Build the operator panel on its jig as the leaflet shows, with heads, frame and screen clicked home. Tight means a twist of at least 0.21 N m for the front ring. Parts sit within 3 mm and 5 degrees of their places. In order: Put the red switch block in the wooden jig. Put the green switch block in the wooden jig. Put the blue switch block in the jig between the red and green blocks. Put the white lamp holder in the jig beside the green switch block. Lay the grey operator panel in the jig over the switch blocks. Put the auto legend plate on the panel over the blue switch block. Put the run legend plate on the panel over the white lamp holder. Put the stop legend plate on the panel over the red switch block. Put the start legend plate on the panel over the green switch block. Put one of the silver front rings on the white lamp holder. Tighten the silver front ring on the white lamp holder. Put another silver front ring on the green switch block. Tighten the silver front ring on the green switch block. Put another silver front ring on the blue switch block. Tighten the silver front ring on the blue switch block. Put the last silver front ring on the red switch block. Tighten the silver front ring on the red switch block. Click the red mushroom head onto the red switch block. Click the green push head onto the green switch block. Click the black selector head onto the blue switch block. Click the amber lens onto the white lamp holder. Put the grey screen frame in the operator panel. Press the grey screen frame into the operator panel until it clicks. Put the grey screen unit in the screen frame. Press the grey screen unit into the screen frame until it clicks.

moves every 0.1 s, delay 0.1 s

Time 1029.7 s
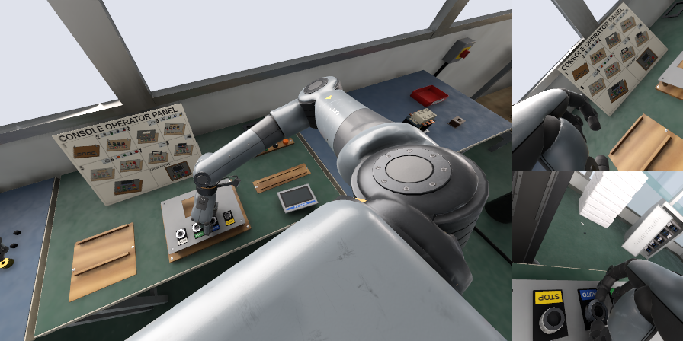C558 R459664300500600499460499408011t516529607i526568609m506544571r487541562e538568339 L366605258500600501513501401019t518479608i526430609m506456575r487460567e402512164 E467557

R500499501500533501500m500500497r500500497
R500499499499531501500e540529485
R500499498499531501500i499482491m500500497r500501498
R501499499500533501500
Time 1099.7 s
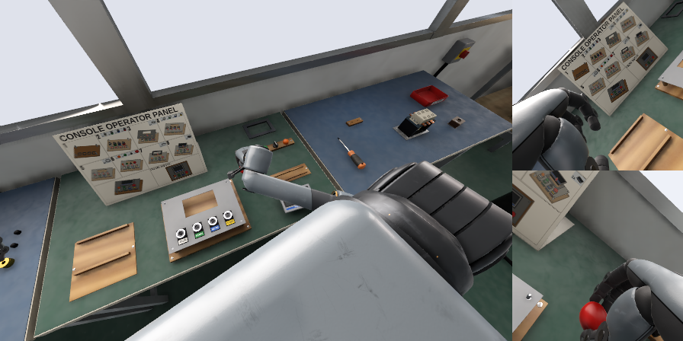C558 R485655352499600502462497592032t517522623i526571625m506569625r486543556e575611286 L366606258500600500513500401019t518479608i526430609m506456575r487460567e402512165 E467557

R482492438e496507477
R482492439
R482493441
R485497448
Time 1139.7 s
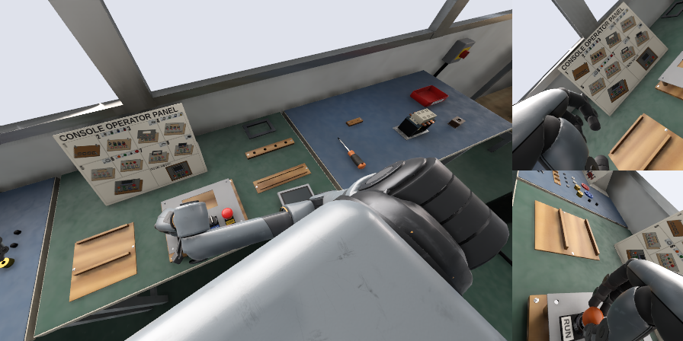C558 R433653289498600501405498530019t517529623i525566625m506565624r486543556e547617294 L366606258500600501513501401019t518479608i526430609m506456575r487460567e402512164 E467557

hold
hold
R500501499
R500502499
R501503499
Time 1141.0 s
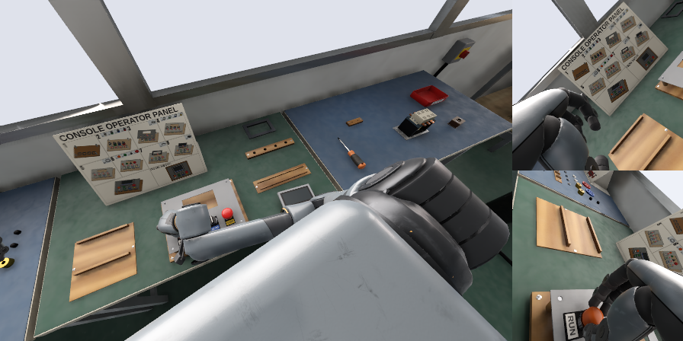C558 R433656289498600501405498530019t516529623i525566625m506565624r486543556e547617293 L366606258500600501513501401019t518479608i526430609m506456575r487460567e402512164 E467557

hold
hold
R500505500
R500507500
R501509500
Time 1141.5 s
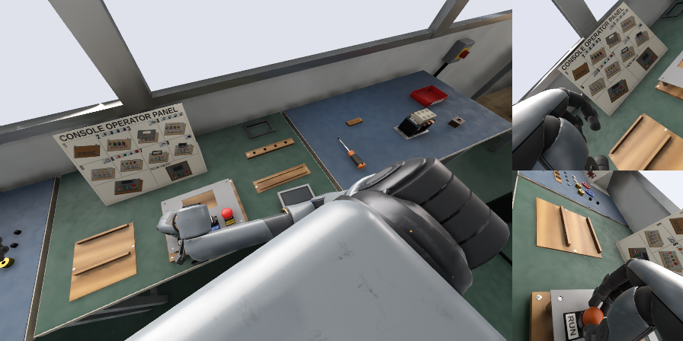C558 R433657289497600501405497530019t516529623i525565625m506565624r486543556e547617293 L366605258500600501513501401019t518479608i526430609m506456575r487460567e402512165 E467557

R501510500
R501510500499500498500
R501510500
hold
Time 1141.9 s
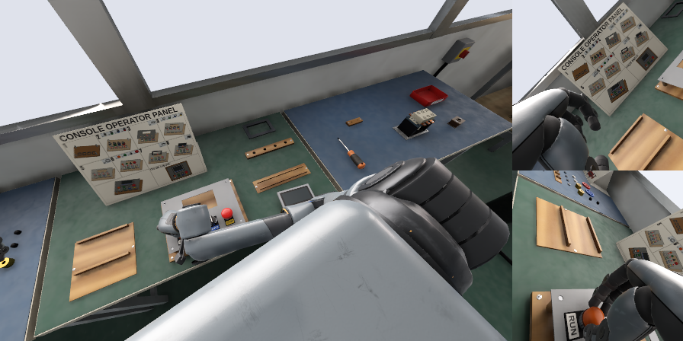C558 R433657289498600501405497530019t516529623i525565624m506564624r486543556e547617293 L366605258500600501513501401019t518479608i526430609m506456575r487460567e401512165 E467557

R501510500
hold
hold
R501511500
hold
R501512500
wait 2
R501507500
R502503500
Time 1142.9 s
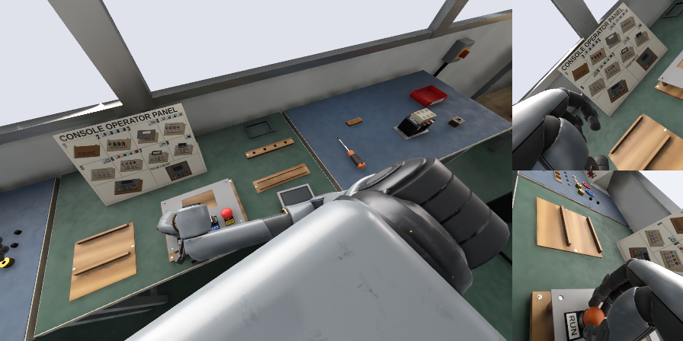C557 R433657289497600501405497530019t516529623i525565624m506564623r486543556e546617293 L366605258500600501513501401019t518479608i526430609m506456575r487460567e401512165 E467557

R501500500
R501498500
R501498500
R501498500
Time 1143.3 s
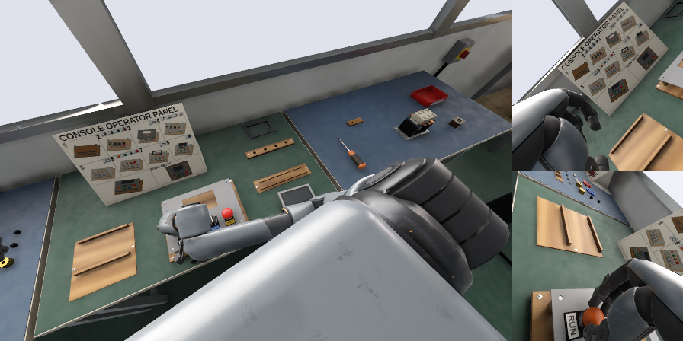C558 R434657289499600500405499530020t516529623i525565625m506565624r486543556e547617293 L366606258500600501513500401019t518479608i526430609m506456575r487460567e402512164 E467557

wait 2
R501500500t501509498i500495499m500495499
R501502500t500501500i500500501m500499500
Rt500499500i500501500m500501500
Rt500499500i500501500m500502500
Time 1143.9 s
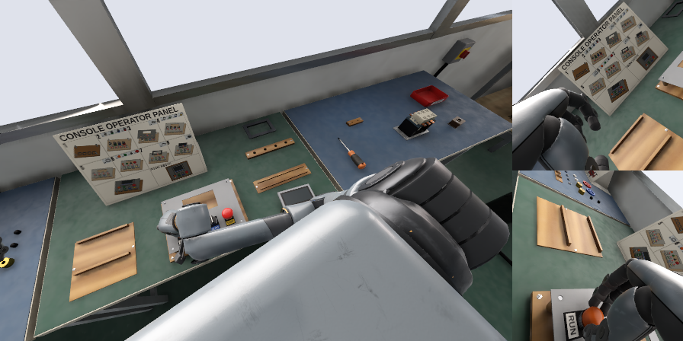C558 R434657289499600500405498530021t516528623i525566625m506565624r486543556e547617293 L366605258500600501513501401019t518479608i526430609m506456575r487460567e402512164 E467557

Rt500498499i500502499m500502499
Rt500497500i500502500m500503500
Rt500495500i500505499m500505500r500499504
Rr500499505
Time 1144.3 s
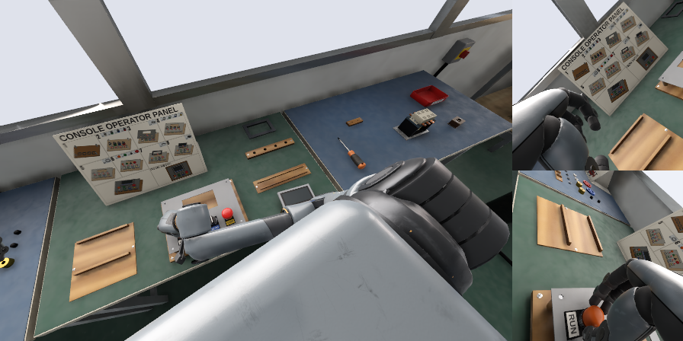C558 R434657289499600500405499530025t516527623i525568625m506568624r486543556e547617293 L366606258500600501513501401019t518479608i526430609m506456575r487460567e402512164 E467557

R500497500i500502500r500499505
R499491500t501499500r500499506
R499484500r500499505
R500479500r500499504
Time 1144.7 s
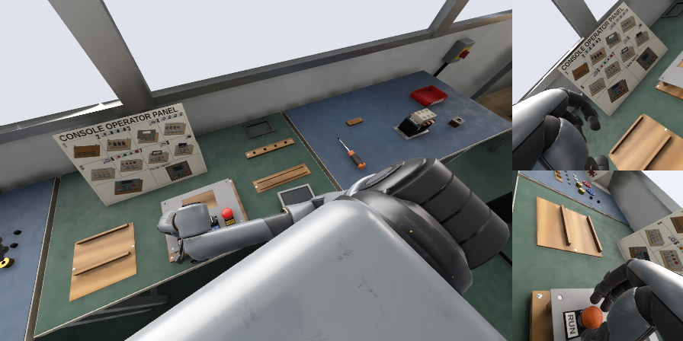C558 R434656289499600500405499530033t516522623i526573625m506572624r487541562e547617293 L366605258500600501513501401019t518479608i526430609m506456575r487460567e402512165 E467557

R500480499
R500488499r500500501
hold
Rt500499501
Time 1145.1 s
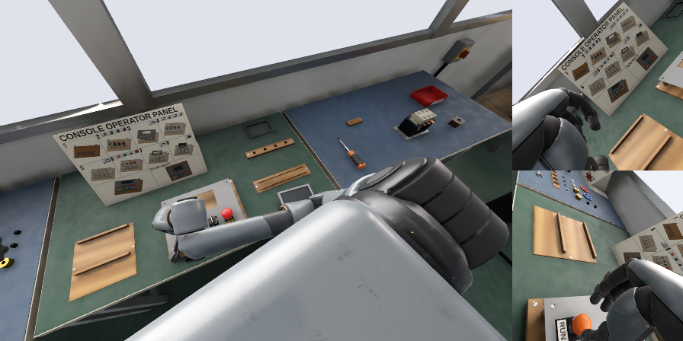C558 R434648289499600500405499530033t517522623i526572625m506572624r487540566e546616294 L366606258500600501513501401019t518479608i526430609m506456575r487460567e402512165 E467557

hold
R500500501i500501500
Rt500490501i501513500m500506501r500500502
Rt499471499i503529497m500523499r500504520
Rt500456492i505544488m500541493r498534545
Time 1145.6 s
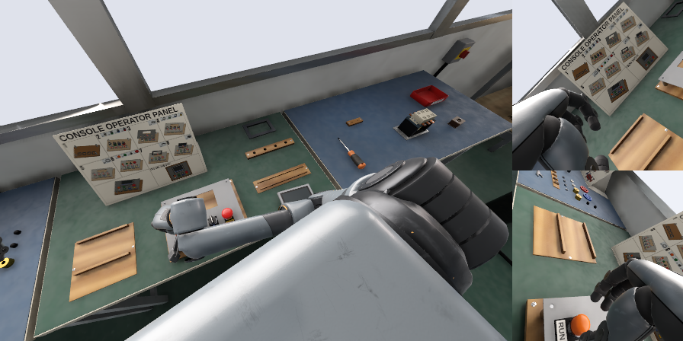C558 R434648289499600500405499530039t517519624i526576625m506574624r487540567e546616294 L366606258500600501513501401019t518479608i526430609m506456575r487460567e402512164 E467557

Rt501457485i504539485m500544487r494571540
Rt501470484i503525487m500534484r493583512
Ri502513491
Rm500508494
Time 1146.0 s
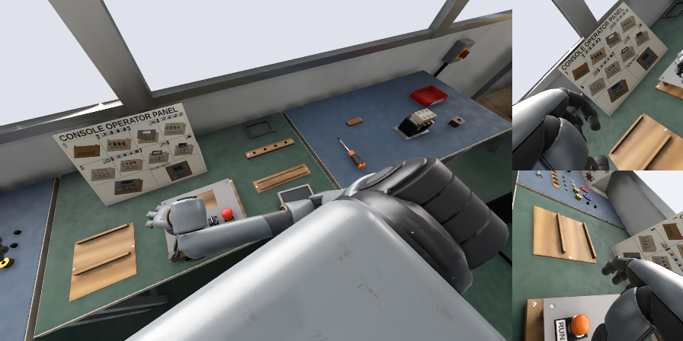C558 R434648289499600500405499530096t517471614i531623611m506623613r482606615e546616294 L366606258500600501513501401019t518479608i526430609m506456575r487460567e402512164 E467557

Rt500497497r499507496
Rt500499498m500501500
R501499501t500504504i500498503m500498503r500499502
R503495506500501500500t500511509i499492507m500492507r501492507e503497505
R506491513500503500500i499488510m500488510r501488510e505496507
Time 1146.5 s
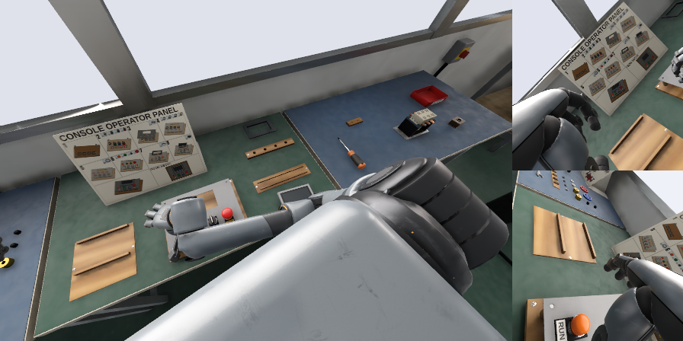C558 R434648289499600500405499530096t517464608i532629607m506631608r480630605e546616294 L366606258500600501513501401019t518479608i526430609m506456575r487460567e402512165 E467557

R512491525500505500500t500512507i498487510m500488510r501487509
R518493536500507500500t500510505i499488508m500488508r501488508
R524496547500508500500i499493504m500494503r501495503
R527498553500509500500i500496502m500495502r500496503
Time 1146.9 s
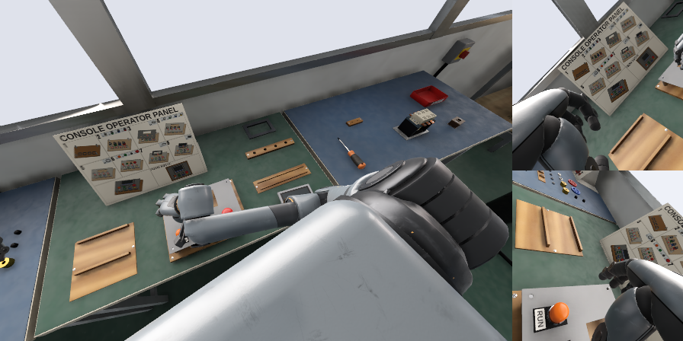C558 R439645299499600500407499537096t517478618i530614619m506616620r481615616e551615297 L366606258500600501513501401019t518479608i526430609m506456575r487460567e402512165 E467557

R528500555500509500500m500499500r500498501
R527501556501510500500t499494497i500496502m500498501
R527502556501510500500i500499500m500499501
R528502555500509500500t500501500
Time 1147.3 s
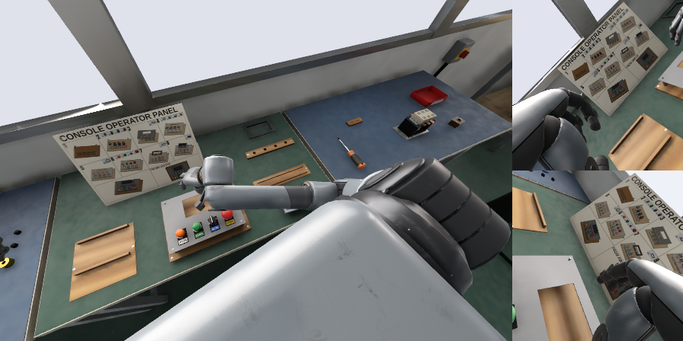C558 R449644320499600500412499547096t517482619i530610621m506612621r482611619e561610301 L366606258500600501513501401019t518479608i526430609m506456575r487460567e402512164 E467557

R528501555500509500500t500502500e517487510
R528502555501510500500i500501500e514487511
R528501556501510500500t500503501i500501499e510489510
R528501556500510500500t500510504i500497501m500497501e507490509
